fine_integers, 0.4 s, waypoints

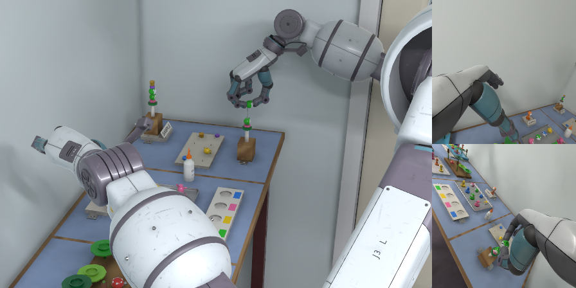R 603 -473 958, 1 -1 -100, 77 64 0, 6, tips 25 38 133, 27 73 135, 9 56 78. L 634 252 1129, 27 -72 -63, -95 -10 -29, 119, tips 21 13 152, 30 -130 154, 6 -130 154. Base. Camera -76 1231 1762, 37 -81 -45, -91 -42 2
60327,-47309,95815,13280,28313,-50,629,2458,3816,13279,2746,7346,13492,877,5625,7842,63438,25190,112902,17870,-18438,11134,11900,2137,1349,15194,2993,-12958,15360,578,-13009,15448,0,0,0

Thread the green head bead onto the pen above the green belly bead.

60317,-47306,96185,13280,28333,-70,0,2526,4564,12968,2872,6490,13110,880,5627,7832,63446,25158,112864,17874,-18444,11129,11900,2134,1348,15194,2993,-12955,15362,578,-13005,15449,-1,4,0
